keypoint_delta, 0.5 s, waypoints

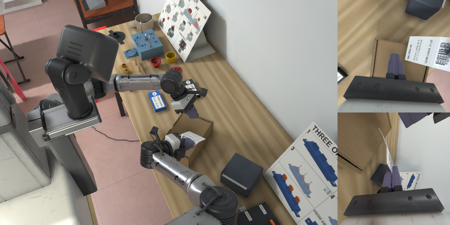R 12 957 658, 76 40 51, 23 -90 36, 0. L 36 963 798, 45 85 -27, -52 0 -86, 0. Base. Camera 1116, -5 76 65, 100 7 0

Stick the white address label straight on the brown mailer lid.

R473499549493509499492518497 L500500500500500499500500499 B500500500
